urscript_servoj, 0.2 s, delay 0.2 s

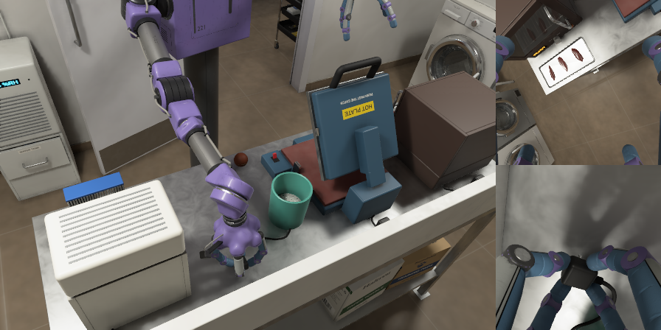R joints 66 12 27 40 -101 -124, 822 -401 920, 16 3 -99, -80 58 -12, 37, tips 0 -27 178, 27 1 177, -3 30 178, -26 -1 177. L joints 17 125 130 -96 80 -74, 467 414 1262, 41 15 -90, 5 -99 -14, 195, tips 0 110 179, 110 0 179, 0 -110 179, -110 0 179. Camera 1226 -759 1881, -52 45 -72, 61 79 6
servoj([1.1479, 0.2049, 0.4644, 0.6898, -1.7622, -2.1603]) # right
rq_move(207) # right
set_thumb([0.000, -0.027, 0.178]) # right
set_index([0.027, 0.001, 0.177]) # right
set_middle([-0.003, 0.030, 0.178]) # right
set_ring([-0.026, -0.001, 0.177]) # right
servoj([0.3033, 2.1866, 2.2705, -1.6810, 1.3974, -1.2875]) # left
rq_move(0) # left
set_thumb([0.000, 0.110, 0.179]) # left
set_index([0.110, 0.000, 0.179]) # left
set_middle([0.000, -0.110, 0.179]) # left
set_ring([-0.110, 0.000, 0.179]) # left

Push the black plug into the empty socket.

servoj([1.1409, 0.2037, 0.4897, 0.6950, -1.7740, -2.1505]) # right
rq_move(226) # right
set_thumb([0.000, 0.008, 0.153]) # right
set_index([-0.018, -0.002, 0.143]) # right
set_middle([0.002, -0.019, 0.141]) # right
set_ring([0.020, 0.001, 0.142]) # right
servoj([0.3041, 2.1848, 2.2707, -1.6828, 1.3994, -1.2880]) # left
